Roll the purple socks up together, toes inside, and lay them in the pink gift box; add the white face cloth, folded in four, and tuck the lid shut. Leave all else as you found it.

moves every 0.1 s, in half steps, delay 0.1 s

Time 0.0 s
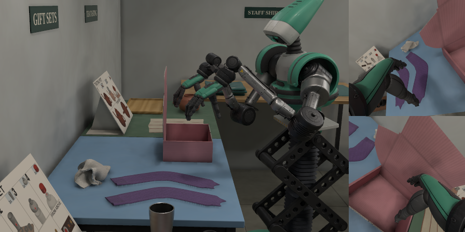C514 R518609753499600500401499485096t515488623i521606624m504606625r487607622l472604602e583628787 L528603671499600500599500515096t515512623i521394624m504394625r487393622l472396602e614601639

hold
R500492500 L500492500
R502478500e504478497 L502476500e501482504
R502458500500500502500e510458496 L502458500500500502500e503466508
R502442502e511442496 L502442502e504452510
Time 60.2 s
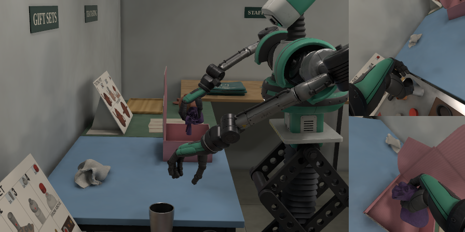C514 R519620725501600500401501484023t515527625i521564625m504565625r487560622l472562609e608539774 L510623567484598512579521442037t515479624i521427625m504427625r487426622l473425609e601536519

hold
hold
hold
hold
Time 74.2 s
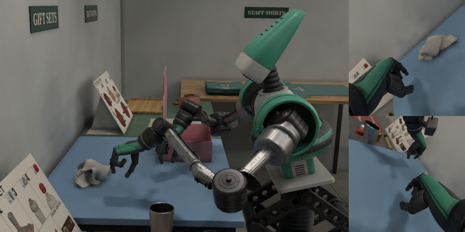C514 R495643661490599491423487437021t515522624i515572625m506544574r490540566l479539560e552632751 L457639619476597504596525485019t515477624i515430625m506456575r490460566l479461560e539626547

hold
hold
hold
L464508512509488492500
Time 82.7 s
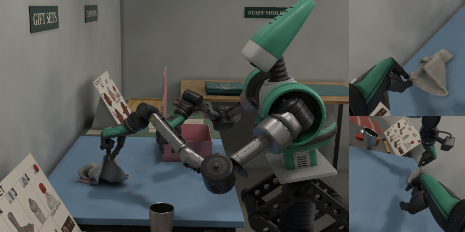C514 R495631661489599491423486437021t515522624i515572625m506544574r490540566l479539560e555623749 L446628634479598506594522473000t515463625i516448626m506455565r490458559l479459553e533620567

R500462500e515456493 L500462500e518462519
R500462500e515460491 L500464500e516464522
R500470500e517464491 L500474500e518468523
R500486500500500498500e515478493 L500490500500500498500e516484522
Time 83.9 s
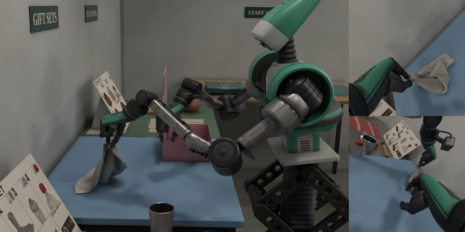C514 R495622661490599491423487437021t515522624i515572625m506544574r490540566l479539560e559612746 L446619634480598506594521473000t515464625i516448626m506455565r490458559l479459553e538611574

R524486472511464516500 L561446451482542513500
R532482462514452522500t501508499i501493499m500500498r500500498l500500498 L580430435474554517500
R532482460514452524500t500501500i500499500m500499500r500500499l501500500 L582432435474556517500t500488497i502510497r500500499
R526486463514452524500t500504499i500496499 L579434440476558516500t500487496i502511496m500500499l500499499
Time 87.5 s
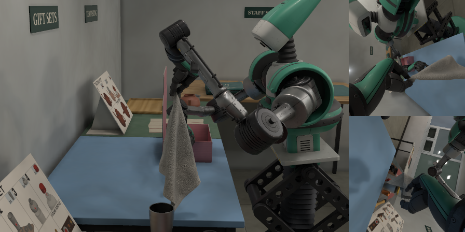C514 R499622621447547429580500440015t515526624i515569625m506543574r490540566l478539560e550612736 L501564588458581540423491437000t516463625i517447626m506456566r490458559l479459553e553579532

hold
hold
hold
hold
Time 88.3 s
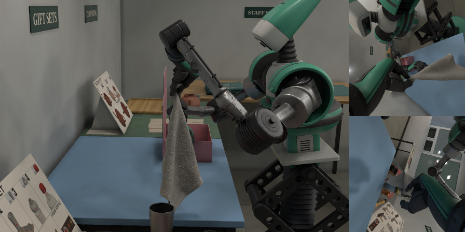C514 R499622621447547429580500440015t515526624i515569625m506543574r490540566l478539560e550612736 L501564588458581540423491437000t516463625i517448626m506456566r490458559l479459553e553579532

hold
hold
hold
hold
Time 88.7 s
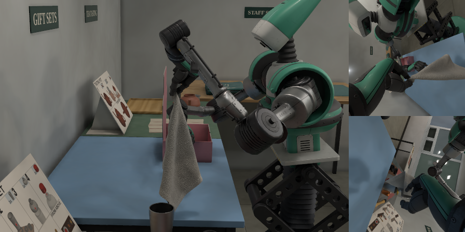C514 R499622621447547429580500440015t515526624i515569625m506543574r490540566l478539560e550612736 L501564588458581540423491437000t516463625i517448626m506456566r490458559l479459553e553579532

hold
hold
hold
hold
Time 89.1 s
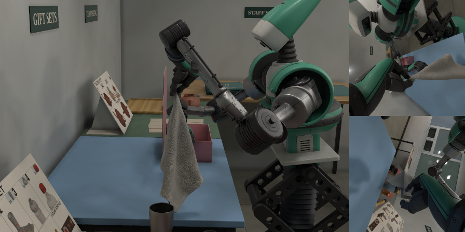C514 R499622621447547429580500440015t515526624i515569625m506543574r490540566l478539560e550612736 L501564588458581540423491437000t516463625i517448626m506456566r490458559l479459553e553579532

hold
hold
hold
hold
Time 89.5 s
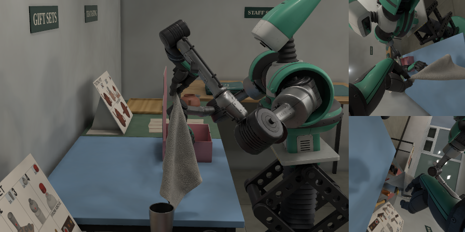C514 R499622621447547429580500440015t515526624i515569625m506543574r490540566l478539560e550612736 L501564588458581540423491437000t516463625i517448626m506456566r490458559l479459553e553579532

hold
hold
hold
hold
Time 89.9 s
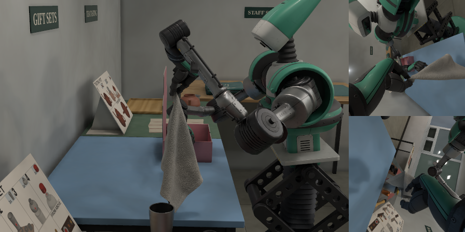C514 R500622621447547429580500440015t515526624i515569625m506543574r490540566l478539560e550612736 L501564588458581540423491437000t516463625i517448626m506456566r490458559l479459553e553579532

hold
hold
hold
hold
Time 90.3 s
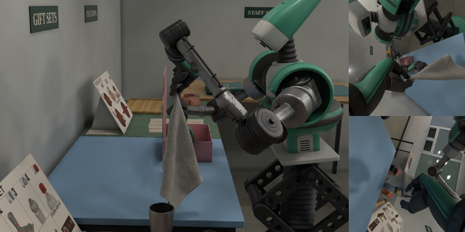C514 R499622621447547429580500440015t515526624i515569625m506543574r490540566l478539560e550612736 L501564588458581540423491437000t516463625i517448626m506456566r490458559l479459553e553579532

hold
hold
hold
hold
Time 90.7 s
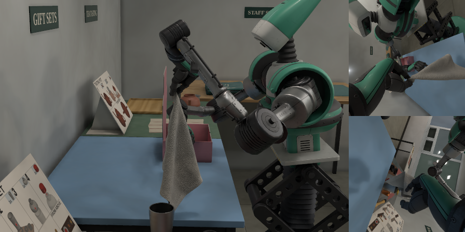C514 R499622621447547429580500440015t515526624i515569625m506543574r490540566l478539560e550612736 L501564588458581540423491437000t516463625i517448626m506456566r490458559l479459553e553579532

hold
hold
hold
hold
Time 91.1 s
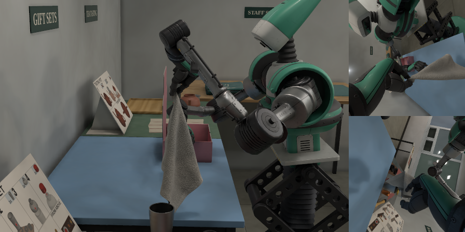C514 R499622621447547429580500440015t515526624i515569625m506543574r490540566l478539560e550612736 L501564588458581540423491437000t516463625i517448626m506456566r490458559l479459553e553579532

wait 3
R504500499494492503500t500499500i500501500 L500500500500514500500e494492503
R508500499489484506500 L500500500500526500500e487482506
R510502498485480509500 L498500498500534500500e485476507
R510500498485482509500 L498500498500534500500e494462499
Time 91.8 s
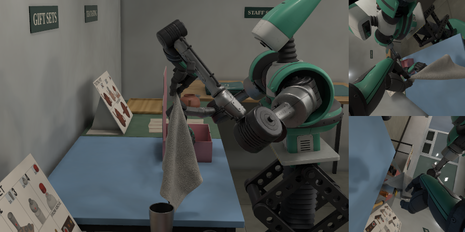C514 R500622621450544425583500445016t515525624i515569625m506544574r490540566l478539560e551613735 L502564588462581544417491444000t516463625i517447626m506456566r490458559l479459553e552578533

R510502496485482509500 L498498498500534500500e501446494
R510500496485482509500 L498498498498532500500e508430490
R510502496485482509500 L498500498500532500500e513424492
R508500499485482507500 L498500498500530500500e511418496
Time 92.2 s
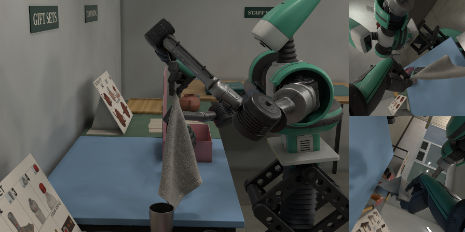C514 R503622620458533415590500456017t515525624i515569625m506544574r490540566l478539560e553616733 L501564588473582551407491465000t516463625i517447626m506456566r490458559l479459553e552568532

R506500499490488504500 L499500496500520500500
Le506476499
hold
hold
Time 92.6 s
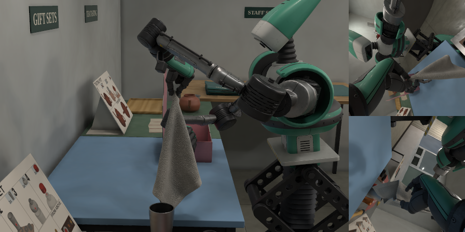C514 R504622620465525410593500464017t515525624i515569625m506544574r490540566l478539560e553618731 L501564588481582555403491479000t516463625i517447626m506456566r490458559l479459553e554558531

hold
hold
hold
L500500502
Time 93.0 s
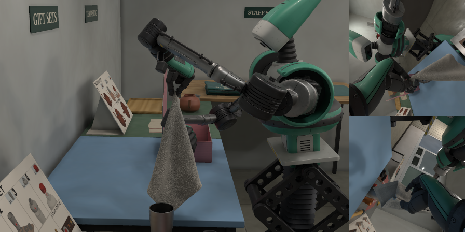C514 R504622619465526410593500463017t515525624i515569625m506544574r490540566l478539560e553618731 L501564588481582554403491479000t516463625i517447626m506456566r490458559l479459553e554557531

hold
L500500502
hold
hold
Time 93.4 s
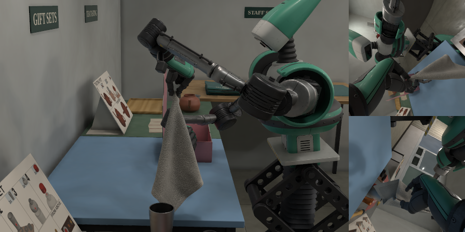C514 R504622619465526410593500463017t515525624i515569625m506544574r490540566l478539560e553618731 L501565588481582554403491479000t516463625i517447626m506456566r490458559l479459553e554557531

hold
hold
hold
hold
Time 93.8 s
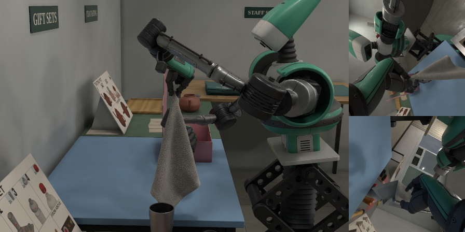C514 R504622619465526410593500463017t515525624i515569625m506544574r490540566l478539560e553618731 L501565588481582554403491479000t516463625i517447626m506456566r490458559l479459553e554557531

hold
hold
hold
hold
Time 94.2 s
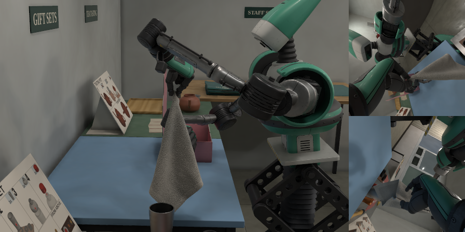C514 R504622619465526410593500463017t515525624i515569625m506544574r490540566l478539560e553618731 L501565588481582554403491479000t516463625i517447626m506456566r490458559l479459553e554557531

hold
hold
hold
hold
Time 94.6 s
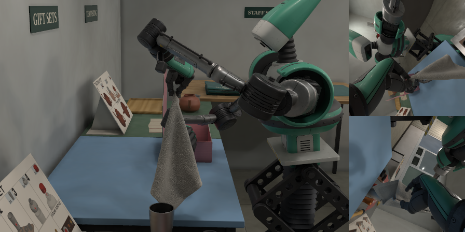C514 R504622619465526410593500463017t515525624i515569625m506544574r490540566l478539560e553618731 L501565588481582554403491479000t516463625i517447626m506456566r490458559l479459553e554557531

hold
hold
hold
hold
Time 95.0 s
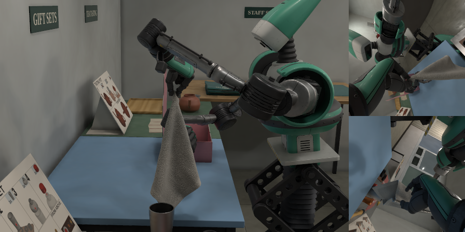C514 R504622619465526410593500463017t515525624i515569625m506544574r490540566l478539560e553618731 L501565588481582554403491479000t516463625i517447626m506456566r490458559l479459553e554557531

hold
hold
hold
hold
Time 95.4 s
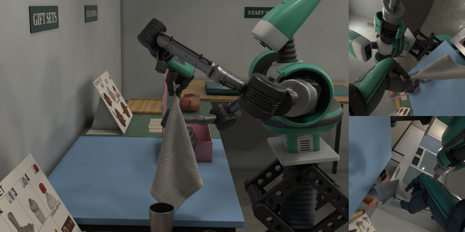C514 R504622619465526410593500463017t515525624i515569625m506544574r490540566l478539560e553618731 L501565588481582554403491479000t516463625i517447626m506456566r490458559l479459553e554557531

hold
hold
hold
hold
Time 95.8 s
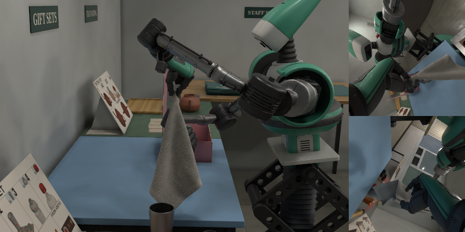C514 R504622619465526410593500463017t515525624i515569625m506544574r490540566l478539560e553618731 L501565588481582554403491479000t516463625i517447626m506456566r490458559l479459553e554557531

hold
hold
hold
hold
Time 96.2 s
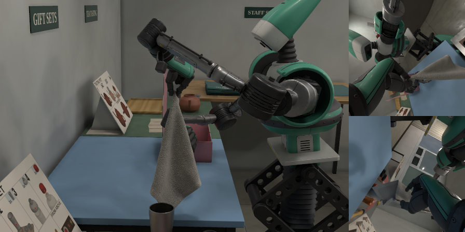C514 R504622619465526410593500463017t515525624i515569625m506544574r490540566l478539560e553618731 L501565588481582554403491479000t516463625i517447626m506456566r490458559l479459553e554557531

hold
hold
hold
hold
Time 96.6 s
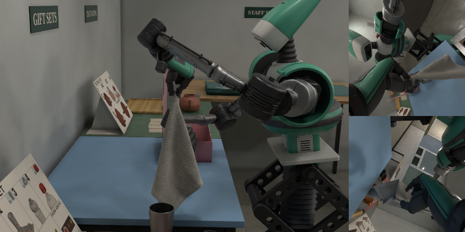C514 R504622619465526410593500463017t515525624i515569625m506544574r490540566l478539560e553618731 L501565588481582554403491479000t516463625i517447626m506456566r490458559l479459553e554557531

hold
hold
hold
hold
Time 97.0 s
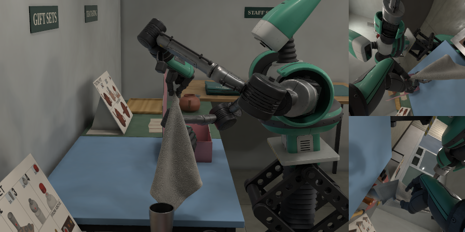C514 R504622619465526410593500463017t515525624i515569625m506544574r490540566l478539560e553618731 L501565588481582554403491479000t516463625i517447626m506456566r490458559l479459553e554557531

hold
hold
hold
hold
hold
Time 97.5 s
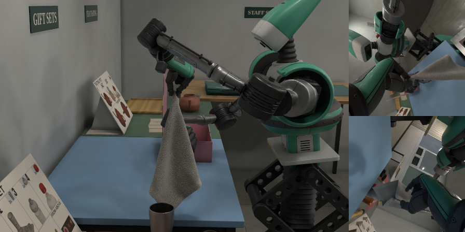C514 R504622619465526410593500463017t515525624i515569625m506544574r490540566l478539560e553618731 L501565588481582554403491479000t516463625i517447626m506456566r490458559l479459553e554557531

hold
hold
hold
hold
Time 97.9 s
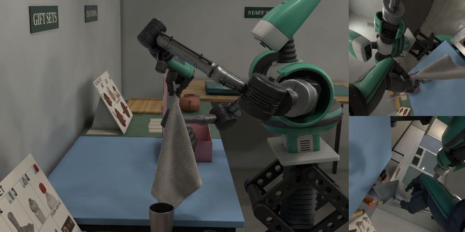C514 R504622619465526410593500463017t515525624i515569625m506544574r490540566l478539560e553618731 L501565588481582554403491479000t516463625i517447626m506456566r490458559l479459553e554557531

hold
R491500483t500503500i500497500
R484500468
R479500459i500497500
R479500461i500499500
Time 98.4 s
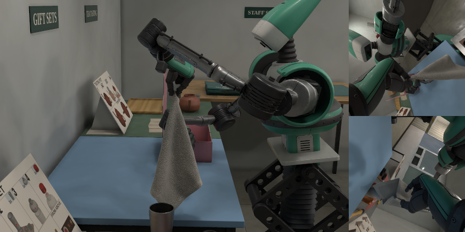C514 R502622615465526410593500464013t515527624i515567625m506544574r490540566l478539560e552618728 L501565588481582554403491479000t516463625i517447626m506456566r490458559l479459553e554557531

R479498461t500506499i500495499m500500498r500500498l501500498
R481498463t500499500i500501500m500500501r499500500l501500500
R484498466500500502500t500503499i500496499m501500500r500500499
R489500469t500498501i500501501m500500501r500500501l500500501
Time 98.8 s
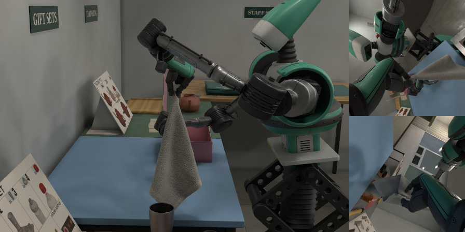C514 R498622608465526410593500464010t515530624i516566625m506543574r490540565l479539559e547618720 L501565588481582554403491479000t516463625i517447626m506456566r490458559l479459553e554557531

R491500473t500501500i500499500
R491500473t501506499i501495499m500500498r500500498l500500498
R494498475t500499500i499500500m500500501r500500501l501500500
R498498476t499500501i499500501m500500501r500500501l500500501
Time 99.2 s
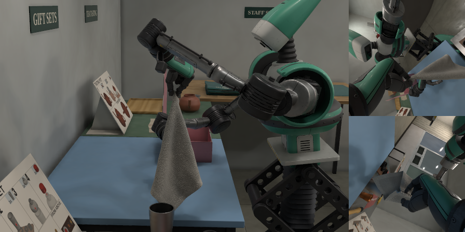C514 R496622602465526410593500464006t516532623i516562624m506543573r490540565l479539558e545617715 L501565588481582554403491479000t516463625i517447626m506456566r490458559l479459553e554557531

R502500486t499501501i499499501l500500501
R503500493i501496500
R504500499t500505500i501494500
R504498499t500504500i500495500
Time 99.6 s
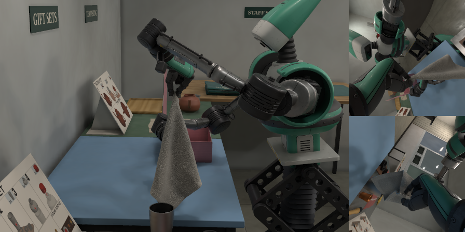C514 R496622599465526410593500464004t515533624i516561625m506543574r490540566l479539560e544617712 L501565588481582554403491479000t516463625i517447626m506456566r490458559l479459553e554557531

Rt500504500i500495500
R502500500t500504500i500495500
R502500500t500504500i501495500
Rt500504500i501495500
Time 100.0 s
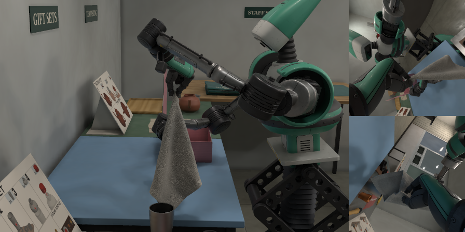C514 R497622599465526410593500464000t515538624i516556626m506543574r490540566l479539560e544617712 L501565588481582554403491479000t516463625i517447626m506456566r490458559l479459553e554557531

Rt500505500i501494499
Rt500507500i501493498
Rt500508499i501493498
Rt501506498i501494498
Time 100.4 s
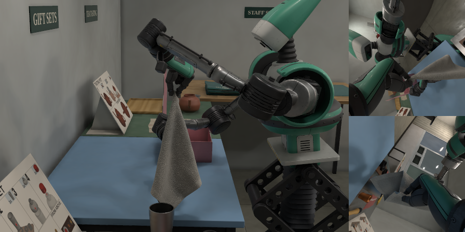C514 R497622599465526410593500464000t515539626i516554626m506543574r490540566l479539560e544617712 L501565588481582554403491479000t516463625i517447626m506456566r490458559l479459553e554557531

Rt501510496i502488496m500500498r500500498l500500499
Rt502515494i503484494m500500497r500500497l501500497
Rt502517494i503483494m500500497
Rt501517494m500500497r500500497l501501497
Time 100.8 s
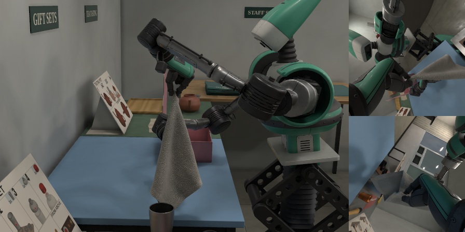C514 R497622599465526410593500464000t516539625i518553626m506543572r490540564l479539558e544617712 L501565588481582554403491479000t516463625i517447626m506456566r490458559l479459553e554557531

Rm500500497r500500497
Rm500500497l500500498
Rm500500497r500500497l500500498
Rm500500497l500500498
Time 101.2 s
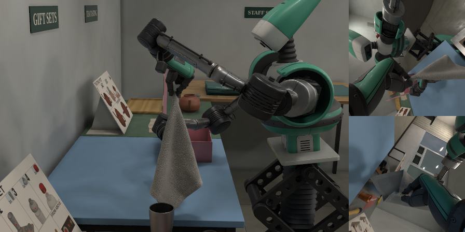C514 R497622599465526410593500464000t517539626i522551626m506543568r490540561l479540555e544617712 L501565588481582554403491479000t516463625i517447626m506456566r490458559l479459553e554557531

Rm500500497r500501497l500501498
Rm500500497l500501498
Rr500501498
Rm500501498r500501498l500501498
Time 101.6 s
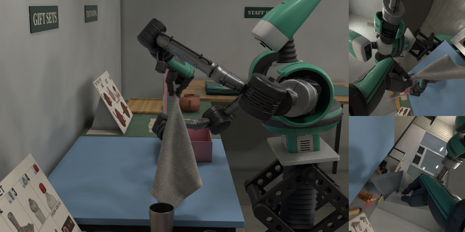C514 R497622599465526410593500464000t517539626i522551626m506544564r490541558l478541552e544617712 L501565588481582554403491479000t516463625i517447626m506456566r490458559l479459553e554557531

hold
Rm500501499r499501499l500501499
Rr499502499
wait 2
R509488529509516492500e504490548 L505508503504502499500
R516476558520532486500 L507520507508504501500
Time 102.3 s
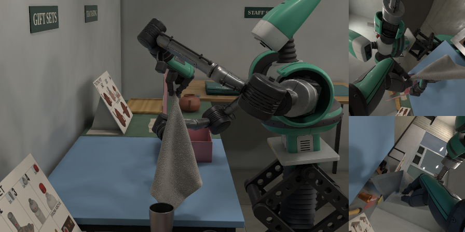C514 R497622599464526410593500463000t517539626i522551626m506545563r490543556l478542551e544617712 L501565588481582555403491479000t516463625i517447626m506456566r490458559l479459553e554557531

R523468575525540481500 L512526510509504503500
R525466573523540482500 L512526510509504503500
R522466569523540482500 L509526507508504501500
R520466568523540482500 L507528507508504501500
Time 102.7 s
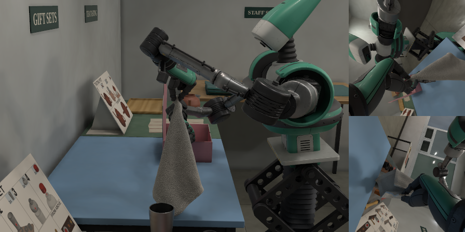C514 R500616614446544428579498439000t517539625i522551626m506545563r490543556l478542551e546611730 L503570590482578560402491481000t516463625i517447626m506456566r490458559l479459553e556560529

R519464564525540479500 L509528507508504501500
R519460562525540479500 L510528508511504502500
R518454560525542479500 L512528508511504502500
R518450556525544479500 L510528508509504503500
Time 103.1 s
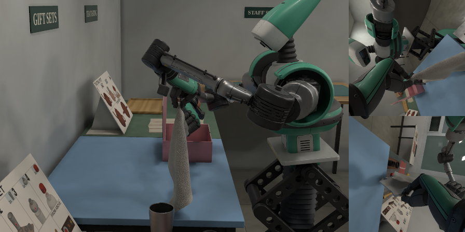C514 R503610628437562454560501420000t517539625i522550626m506545563r490543556l478542551e547601743 L505575592482574565402491483000t516463625i517447626m506456566r490458559l479459553e559563528

R517446552527544479500 L510528508508504501500
R516442548527544481500 L509530507510504500500
R516438546527544481500 L511530506510504500500
R516436544527546479500t500518494 L512530508509504503500
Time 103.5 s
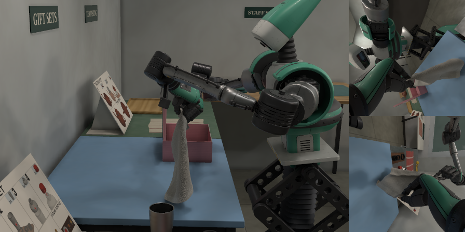C514 R507600640436575485534511407000t517539625i522550626m506545563r490543556l478542551e543591745 L507581594484569571401492486000t516463625i517447626m506456566r490458559l479459553e561565526

R515434542527546479500 L510530508509504503500
R515440540525542479500 L510528508509504503500
R511460527516528487500i497486494 L505518505
L502506502502502500500
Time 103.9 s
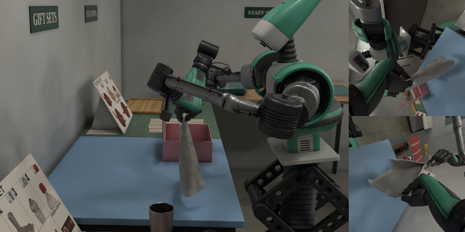C514 R510588649447583516508524403000t516539626i522550626m506545563r490543556l478542551e536579740 L509587596485564575401491488000t516463625i517447626m506456566r490458559l479459553e564567525

R500498502
R500498500502500500500i503484494
R500498500
hold
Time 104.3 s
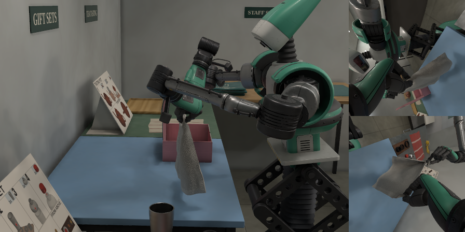C514 R510587650448583519506526404000t513540625i517552626m506545563r490543556l478542551e535576738 L509587596485564575401491488000t516463625i517447626m506456566r490458559l479459553e564568525

hold
hold
L502498500
hold
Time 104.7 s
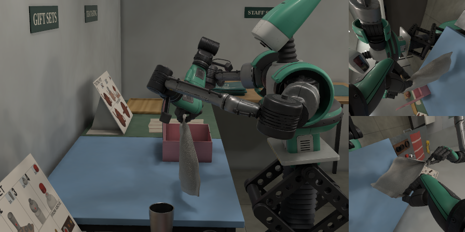C514 R510587650448583520506526404000t514540625i518551626m506545563r490543556l478542551e534576738 L509587596485564575401491488000t516463625i517447626m506456566r490458559l479459553e564568525

hold
hold
hold
hold
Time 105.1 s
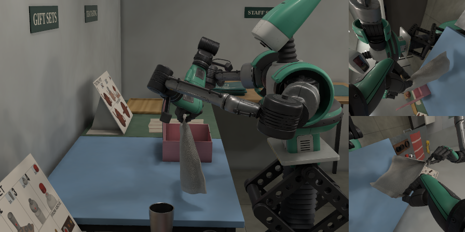C514 R510587650448583520506526404000t514540625i518551626m506545563r490543556l478542551e534576738 L509587596485564575401491488000t516463625i517447626m506456566r490458559l479459553e564568525

hold
hold
hold
hold
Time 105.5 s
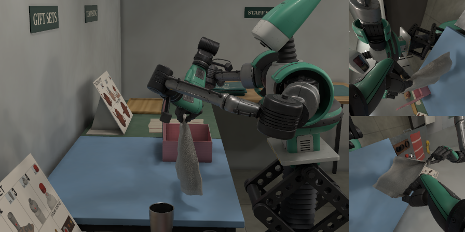C514 R510587650448583519506526404000t514540625i518551626m506545563r490543556l478542551e534576738 L509587596485564575401491488000t516463625i517447626m506456566r490458559l479459553e564568525

hold
hold
hold
hold
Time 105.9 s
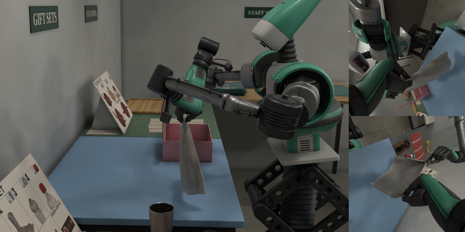C514 R510587650448583519506526404000t514540625i518551626m506545563r490543556l478542551e534576738 L509587596485564575401491488000t516463625i517447626m506456566r490458559l479459553e564568525

hold
hold
hold
hold
